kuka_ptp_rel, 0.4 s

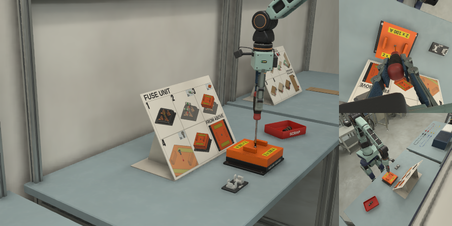R joints 21 18 14 112 -5 50 142, 456 -68 221, 0 0 -100, -55 84 0, 28. Torso joints 443. Base. Camera -148 1288 610, 56 -78 -29, -81 -59 2

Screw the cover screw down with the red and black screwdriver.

PTP_REL {A1 -0.32, A2 -0.52, A3 -0.31, A4 -0.30, A5 0.40, A6 1.03, A7 1.86}
GRIP(19.1)
